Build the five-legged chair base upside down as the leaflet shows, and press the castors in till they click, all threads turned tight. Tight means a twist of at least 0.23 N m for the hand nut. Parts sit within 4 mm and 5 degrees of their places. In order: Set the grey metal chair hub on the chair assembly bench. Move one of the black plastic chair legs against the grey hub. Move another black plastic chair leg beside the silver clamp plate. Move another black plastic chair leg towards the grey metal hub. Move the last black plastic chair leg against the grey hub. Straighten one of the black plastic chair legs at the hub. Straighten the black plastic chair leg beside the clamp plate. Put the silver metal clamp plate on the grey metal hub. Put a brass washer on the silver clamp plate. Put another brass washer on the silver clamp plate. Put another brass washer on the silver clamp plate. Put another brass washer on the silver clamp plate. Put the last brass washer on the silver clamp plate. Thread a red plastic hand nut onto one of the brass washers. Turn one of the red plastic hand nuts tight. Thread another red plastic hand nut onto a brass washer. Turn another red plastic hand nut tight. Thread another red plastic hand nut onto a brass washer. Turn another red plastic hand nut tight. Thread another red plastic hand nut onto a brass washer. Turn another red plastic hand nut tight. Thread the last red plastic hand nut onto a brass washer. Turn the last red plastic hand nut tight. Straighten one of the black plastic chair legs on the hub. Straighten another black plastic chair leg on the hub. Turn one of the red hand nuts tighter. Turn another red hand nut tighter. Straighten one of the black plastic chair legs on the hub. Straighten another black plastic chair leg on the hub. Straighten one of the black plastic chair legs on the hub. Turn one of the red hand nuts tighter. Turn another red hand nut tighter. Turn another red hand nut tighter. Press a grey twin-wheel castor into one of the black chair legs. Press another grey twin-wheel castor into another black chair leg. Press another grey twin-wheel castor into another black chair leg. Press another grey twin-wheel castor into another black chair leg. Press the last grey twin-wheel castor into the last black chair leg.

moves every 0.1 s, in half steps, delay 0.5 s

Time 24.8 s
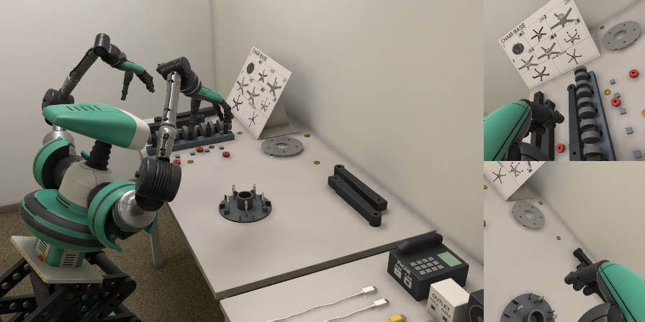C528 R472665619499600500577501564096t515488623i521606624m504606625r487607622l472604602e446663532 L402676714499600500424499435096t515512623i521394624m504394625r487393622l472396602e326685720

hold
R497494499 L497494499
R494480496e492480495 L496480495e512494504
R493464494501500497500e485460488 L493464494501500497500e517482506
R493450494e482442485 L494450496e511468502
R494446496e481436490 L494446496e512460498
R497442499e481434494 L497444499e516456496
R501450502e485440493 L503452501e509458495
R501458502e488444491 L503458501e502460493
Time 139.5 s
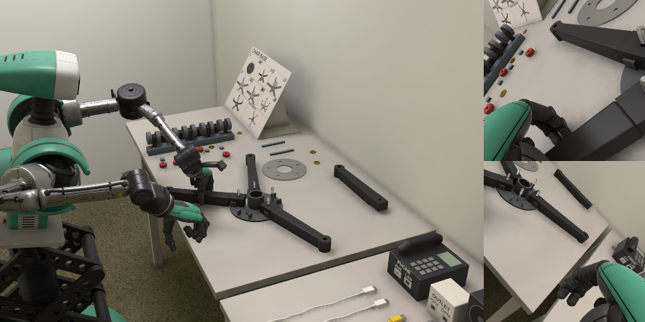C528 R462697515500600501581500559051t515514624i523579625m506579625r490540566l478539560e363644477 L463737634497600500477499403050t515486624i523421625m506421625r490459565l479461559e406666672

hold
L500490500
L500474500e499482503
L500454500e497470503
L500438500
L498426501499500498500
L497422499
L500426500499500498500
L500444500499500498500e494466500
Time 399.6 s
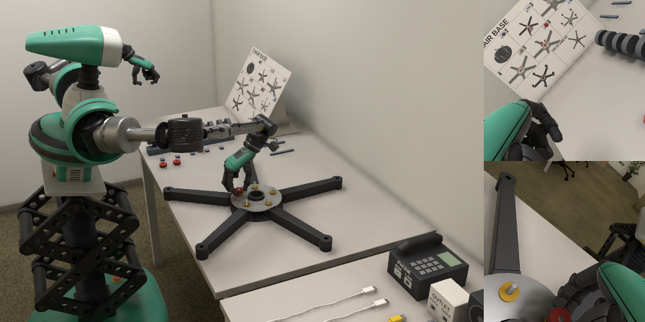C528 R493727626501600500405501468024t514527624i524565626m507566626r490540566l479539559e459658584 L395697795501600500401501489021t517478607i517428608m507456575r491460566l478461560e297672764

R499496498502620499500i498487496r500500497l500500498
R499496498504620499500l500500498e418526417
R500494500503618497500r500501498l500501498
R500494500503612497500
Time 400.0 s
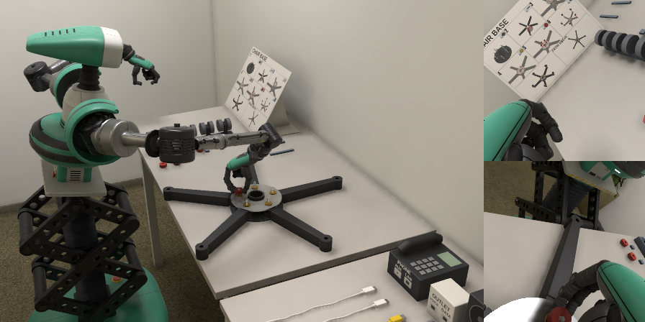C528 R493727626501600499407501536022t515528624i523565625m506565625r490540562l479539556e454660573 L395697795500600500401500489021t517478607i517428608m507456575r491460566l478461560e297673764

R502494499503606497500
R502492499501600497500r499501499l500501499
R502492499501596497500
R502492499503594497500
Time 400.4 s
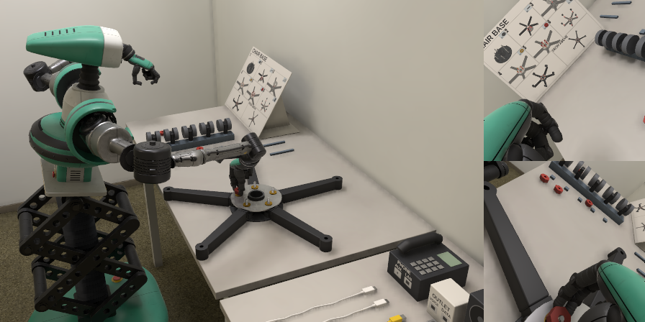C528 R493727626499600498468501595021t515529624i524565625m507564625r490540559l479540553e439664556 L395697795500600500401501489021t517478607i517428608m507456575r491460566l478461560e297673764

R500492500504592499500r500501499
R503492501502592499500
R503492501502598499500
R503492501502604499500
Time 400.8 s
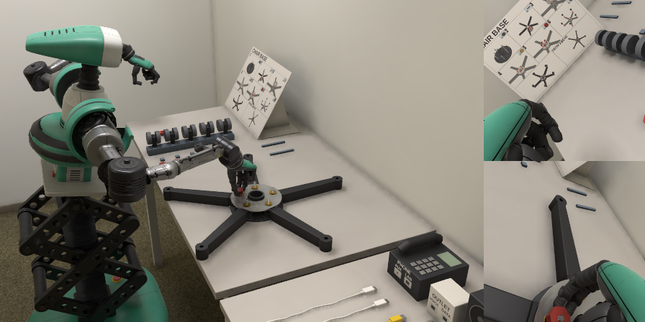C528 R492728626499600499551502586021t516529624i524565625m507564625r490541557l478541552e424670546 L395697795500600500401501489021t517478607i517428608m507456575r491460566l478461560e297672764

R503494501502612499500e587460551
R503494501500616500500
R502494499498620501500
R500496500499622503500e590458595
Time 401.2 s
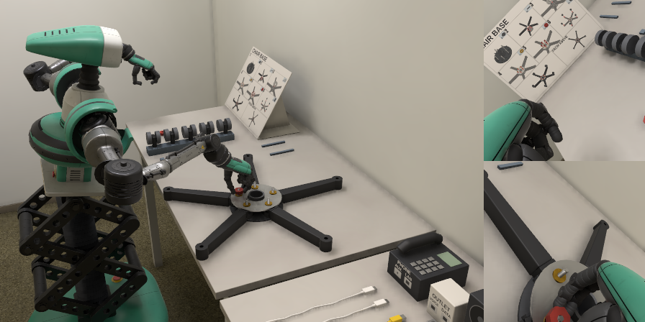C528 R492728626498600500590501543021t516529624i524565625m507564625r490542556l478542551e422671545 L395697795500600500401501489021t517478607i517428608m507456575r491460566l478461560e297672764

R500496500499622503500
R499496498499620503500e559482585
R499498498499600503500
R499496498499564503500
